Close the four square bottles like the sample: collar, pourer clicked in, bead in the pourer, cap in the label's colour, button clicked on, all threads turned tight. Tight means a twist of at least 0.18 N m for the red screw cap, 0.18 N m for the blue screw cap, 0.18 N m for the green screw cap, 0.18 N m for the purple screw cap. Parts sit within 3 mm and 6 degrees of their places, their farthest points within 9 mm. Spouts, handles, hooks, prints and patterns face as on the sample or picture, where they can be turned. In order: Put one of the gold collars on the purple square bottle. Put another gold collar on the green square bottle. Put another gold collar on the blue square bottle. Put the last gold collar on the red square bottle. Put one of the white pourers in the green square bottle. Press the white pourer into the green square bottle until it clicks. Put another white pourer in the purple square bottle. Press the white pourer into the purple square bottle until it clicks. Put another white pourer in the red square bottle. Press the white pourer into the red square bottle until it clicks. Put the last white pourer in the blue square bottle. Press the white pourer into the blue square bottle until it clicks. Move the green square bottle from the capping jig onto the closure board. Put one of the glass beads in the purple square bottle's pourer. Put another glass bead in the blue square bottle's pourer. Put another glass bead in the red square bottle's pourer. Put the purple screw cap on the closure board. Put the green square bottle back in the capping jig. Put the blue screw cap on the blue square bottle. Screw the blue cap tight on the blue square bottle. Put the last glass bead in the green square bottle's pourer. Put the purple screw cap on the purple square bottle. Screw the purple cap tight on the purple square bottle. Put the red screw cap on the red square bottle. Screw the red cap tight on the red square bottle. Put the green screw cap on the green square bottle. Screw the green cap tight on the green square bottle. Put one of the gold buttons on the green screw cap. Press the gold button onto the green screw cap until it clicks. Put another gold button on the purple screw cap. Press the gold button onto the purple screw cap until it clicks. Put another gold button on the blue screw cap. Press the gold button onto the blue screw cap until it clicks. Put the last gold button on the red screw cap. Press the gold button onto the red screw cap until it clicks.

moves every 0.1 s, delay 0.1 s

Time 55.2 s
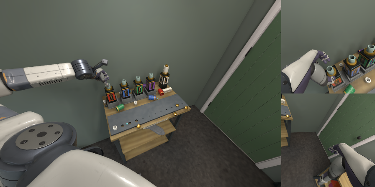C544 R645594250500600500553500585096t515488623i521606624m504606625r487607622l472604602e599490181 L443602383530594517531507405052t515487624i524420625m506420625r490459565l479460558e375546296 E532544

L524490512498526512500t500495500i500505500m500504500
L526497520498532515500t500496500i500505500m500504500
L522507526498533516500t500496500m500504500
L516514528498533516500t499500500i499500500m501500500
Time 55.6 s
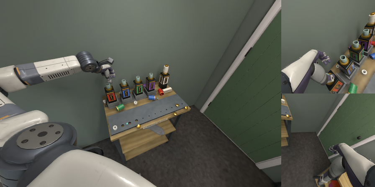C544 R645594250500600500553500585096t515488623i521606624m504606625r487607622l472604602e598490181 L452600389517598506494507400039t515481624i524427625m506426625r490460566l478461560e378549304 E532544

L513517526498533515500t500496500i499502500m500501500r500500499l501500499
L510518524498533515500t500501500i500501500m500500501r500499500l501500500
L509520524499534516500t501496500i500503500m500503500r500500499l500500499
L507523524499534516500t500499500i501500500m500501500r500500501l500500501
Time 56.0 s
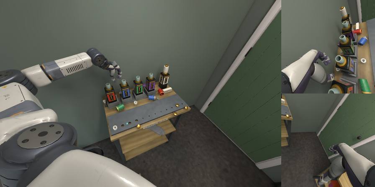C544 R645594250500600500553500585096t515488623i521606624m504606625r487607622l472604602e599490181 L456607399496600499449497414036t515479624i523429625m506427626r490460566l479461559e387557318 E532544

L505526523499533515500e528514527
L502531522499532515500i500499500
L499534520499529514500
L498540514499521510500r500500499
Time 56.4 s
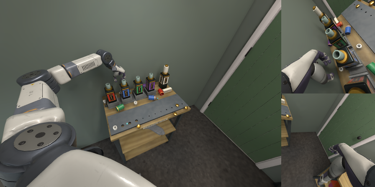C544 R645594250500600500553500585096t515488623i521606624m504606625r487607622l472604602e599490181 L457618409475597503418481446034t515478624i524429625m506428625r490460567l479461560e399564329 E532544

L498542508500512505500
L498544502
L499540500
L500532500
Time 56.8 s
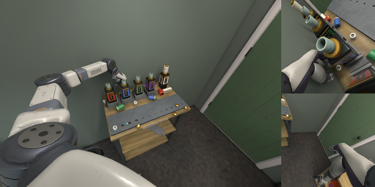C544 R645594250500600500553500585096t515488623i521606624m504606625r487607622l472604602e599490181 L456636412470595506412475460034t515478624i524429625m506428625r490460566l479461560e406570333 E532544

L500523500
L500511500
hold
hold
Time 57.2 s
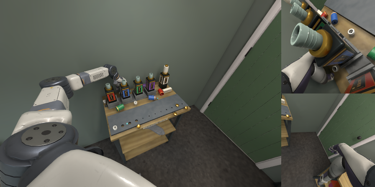C544 R645594250500600500553500585096t515488623i521606624m504606625r487607622l472604602e599490181 L456644412470595507412475459034t515478624i524429625m506428625r490460566l479461560e408574334 E532544

hold
L500500500
L500503500
L498512501500500501500
L497520501
L496523501
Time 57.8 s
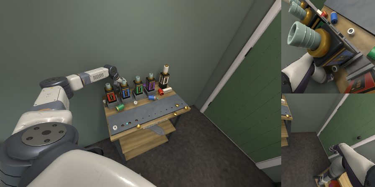C544 R645594250500600500553500585096t515488623i521606624m504606625r487607622l472604602e599490181 L456645412469595507412474459034t515478624i524429625m506428625r490460566l479461560e408575334 E532544

L497521501
L498515501
L499509500
hold
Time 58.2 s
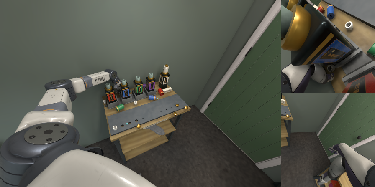C544 R645594250500600500553500585096t515488623i521606624m504606625r487607622l472604602e599490181 L455654413469595507412474459034t515478624i524429625m506428625r490460566l479461560e410578334 E532544

hold
hold
Lt500495500i500505500m500505500
hold
Lt500495500i500505500m500505500
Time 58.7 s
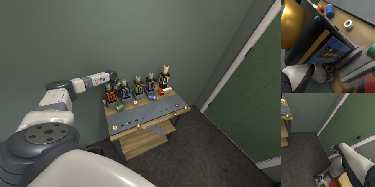C544 R645594250500600500553500585096t515488623i521606624m504606625r487607622l472604602e599490181 L454655413469595507412474459032t515477624i524430625m506429625r490460566l479461560e410578334 E532544

Lt500496500i500505500m500505500
Lt500496500i500505500m500505500
Lt500501500i500500499m500505500
Lt500498499i500502499m500501499
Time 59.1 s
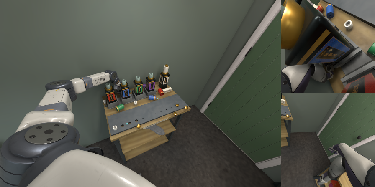C544 R645594250500600500553500585096t515488623i521606624m504606625r487607622l472604602e599490181 L454655413469595507412474459022t515473625i524435626m506436626r490460566l479461560e410578334 E532544

Lt501493498i499504499m500501499l500500499
Lt501489497i499505499m500502498r500500497l500500497
Lt501491498i499505499m500504499l501500497
Lr500500497
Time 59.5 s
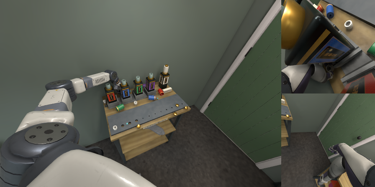C544 R645594250500600500553500585096t515488623i521606624m504606625r487607622l472604602e599490181 L454655413469595507412474459021t515472624i524435625m506436625r490460565l478461559e410578334 E532544

Li499506499r500500497l501499498
Ll501500498
Lr500500497l500500498
Lt501491498r500500497l500500498
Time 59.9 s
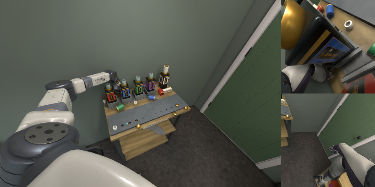C544 R645594250500600500553500585096t515488623i521606624m504606625r487607622l472604602e599490181 L454655413469595507412474459020t515471624i524436626m506437625r490460561l479460556e410578334 E532544

Lm500504498l500500498
L501493500r500499498l500499498
L503483500r500499498l500499498e496490500
L505467499e493485500
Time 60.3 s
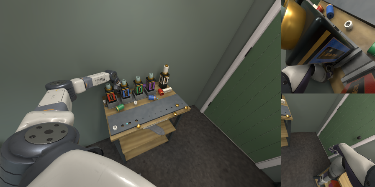C544 R645594250500600500553500585096t515488623i521606624m504606625r487607622l472604602e599490181 L455654412469595507412474459020t515471624i524436626m506437625r490460558l479460553e410578334 E532544

L507453498e492481500
L509445498r500499499l500499499
L509442498
L512442498500500499500
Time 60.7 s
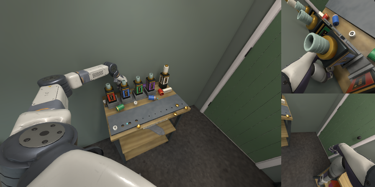C544 R645594250500600500553500585096t515488623i521606624m504606625r487607622l472604602e599490181 L457637412469595507412474459020t515471624i524436626m506437625r490459557l478459552e407571334 E532544

L515443498500501498500r499498499
L524449496501501497500t501490498i499506498
L535455495502501496500
L544464495502501496500
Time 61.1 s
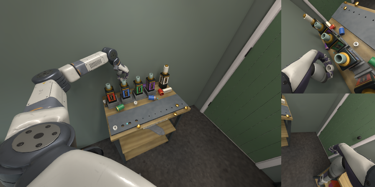C544 R645594250500600500553500585096t515488623i521606624m504606625r487607622l472604602e599490181 L464613411471595508411477460020t515471624i523436626m506437625r490457556l478458551e407566335 E532544

L550469495502501495500e520493513
L549478495501500496500
L545484495501500496500
L535494496501501497500
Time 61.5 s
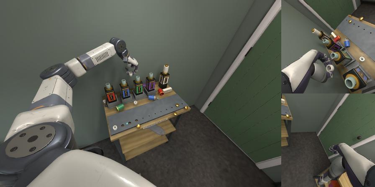C544 R645594250500600500553500585096t515488623i521606624m504606625r487607622l472604602e598490181 L483600409477597511410484460019t515471624i523436625m506437625r490457556l478458551e415563340 E532544

L522502497501501498500
L511505498
hold
hold
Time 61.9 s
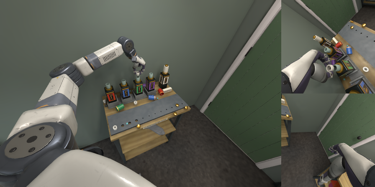C544 R645594250500600500553500585096t515488623i521606624m504606625r487607622l472604602e598490181 L494599407480597512409486461019t515471624i523436625m506437625r490457556l478458551e420564342 E532544

L499503501497500499500
L499505502494499498500
L500507502493499498500
L500508502494499499500
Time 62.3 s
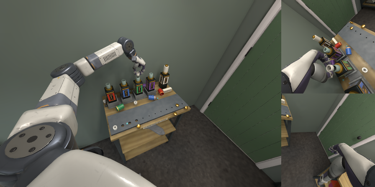C544 R645594250500600500553500585096t515488623i521606624m504606625r487607622l472604602e598490181 L494600408481598508409486461019t515471624i523436625m506437625r490457556l478458551e421564343 E532544

L500509501
L500508500
L500507500
L500506500
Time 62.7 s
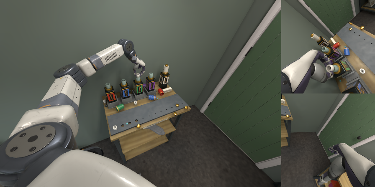C544 R645594250500600500553500585096t515488623i521606624m504606625r487607622l472604602e598490181 L494603408482598503409485461019t515471624i523436625m506437625r490457556l478458551e423565343 E532544

Li499507498
Lt501489497
hold
hold
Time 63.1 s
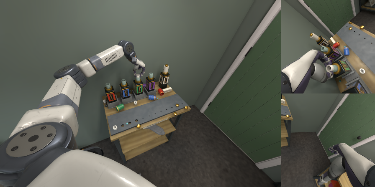C544 R645594250500600500553500585096t515488623i521606624m504606625r487607622l472604602e598490181 L494605408482598503409485461019t515471624i523437625m506437625r490457556l478458551e422566343 E532544

L500502501t501494499i500503499m500502499
Lt501500500i500499500m500501500
Lt500502500i500498500m500498500
L500500500500500499500t500504500i500496500m500495500
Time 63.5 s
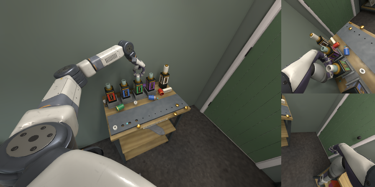C544 R645594250500600500553500585096t515488623i521606624m504606625r487607622l472604602e598490181 L494605408482598503409485461021t515472624i524436625m506437625r490457556l478458551e422566343 E532544

L499495500499500495500
L497489500498500490500
L496487500498499488500i500498500m500498500r500502504l501502503
L496488500498499488500r500501504l500501503
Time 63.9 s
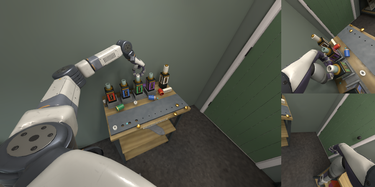C544 R645594250500600500553500585096t515488623i521606624m504606625r487607622l472604602e598490180 L494603408489599502408491461028t514476624i524432625m506432625r490457556l478458551e420566342 E532544

L498492500499500493500r500502507l500502505
Lr500500504
Lt501500500r500500503l501500502
Lr500500502l501500502
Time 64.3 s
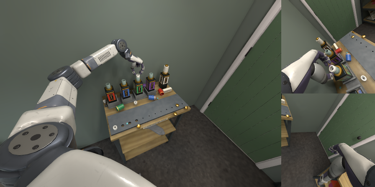C544 R645594250500600500553500585096t515488623i521606624m504606625r487607622l472604602e599490181 L494599408500600500408500460030t514476624i524431625m506431625r490459562l478461556e418566341 E532544

Lr500500502
Lt500495500i500505500m500504500r500501503l501501503
hold
Lt500495500i500505500m500504500l500500501
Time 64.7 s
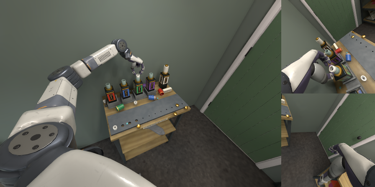C544 R645594250500600500553500585096t515488623i521606624m504606625r487607622l472604602e598490181 L494600408500600500408500460028t515475624i524432625m506432625r490459565l479461559e417566341 E532544

Lt500496500i500505500m500504500
Lt500496500i500505500m500504500
Lt500496500i500505500m500504500
Lt500496500i500505500m500504500
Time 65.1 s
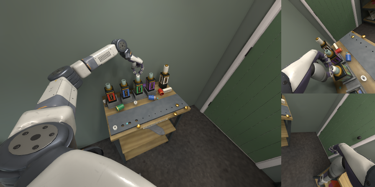C544 R645594250500600500553500585096t515488623i521606624m504606625r487607622l472604602e598490181 L494600408500600500408500460015t515469624i524439625m506438625r490460566l478461560e417566341 E532544

Lt500496500i500505500m500504500
Lt500496500i500505500m500504500
Lt500496500i500506500m500504500
Lt500495500m500504500
